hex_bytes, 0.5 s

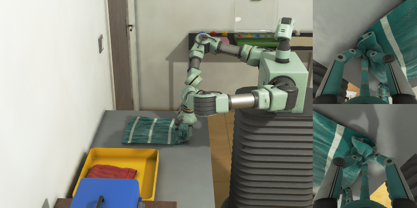R 145 1067 1923, -10 99 2, 98 10 -16, 19, tips 0 -17 147, 15 8 147, -17 9 147. L 118 1068 1757, -10 99 1, -98 -10 16, 15, tips 0 14 147, 15 -9 147, -13 -8 147. Base. Camera 1891, -1 45 89, 100 2 0

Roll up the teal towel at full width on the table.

80B7947DF5FE7F780AFFF8008637FC7B67D38008567D37FD80585B7D5A137EE803FFF8007CC7F87C58267F88348237F9800800800
